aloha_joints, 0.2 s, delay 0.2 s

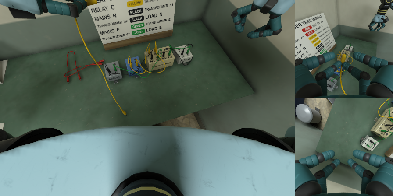R joints 88 63 -63 98 93 -115 -12, 457 -333 325, 0 0 -100, 68 73 0, 33, tips 19 -24 109, 19 24 109, -19 17 131, -19 -17 131. L joints 63 89 -27 140 108 -47 100, 405 143 461, 61 -68 -40, -75 -66 -2, 32, tips 19 24 109, 19 -24 109, -19 -13 131, -19 3 126. Torso joints 768. Base. Head 0 68. Camera 107 0 593, 38 0 -92, 0 -100 0
[1.102, 1.555, -0.480, 2.447, 1.881, -0.812, 1.738, 0.29, 0.019, 0.024, 0.109, 0.019, -0.024, 0.109, -0.019, -0.013, 0.131, -0.019, 0.003, 0.126, 1.544, 1.097, -1.104, 1.707, 1.620, -2.011, -0.204, 0.29, 0.019, -0.024, 0.109, 0.019, 0.024, 0.109, -0.019, 0.017, 0.131, -0.019, -0.017, 0.131, 0.768, 0.000, 0.000, 0.000, 0.001, 1.180]

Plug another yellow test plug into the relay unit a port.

[1.234, 0.952, -0.775, 2.152, 1.887, -1.291, 1.278, 0.29, 0.019, 0.024, 0.109, 0.019, -0.024, 0.109, -0.019, 0.002, 0.124, -0.019, -0.011, 0.118, 1.546, 1.101, -1.101, 1.712, 1.623, -2.014, -0.202, 0.29, 0.019, -0.024, 0.109, 0.019, 0.024, 0.109, -0.019, 0.017, 0.131, -0.019, -0.017, 0.131, 0.767, 0.000, 0.000, 0.001, 0.000, 1.180]
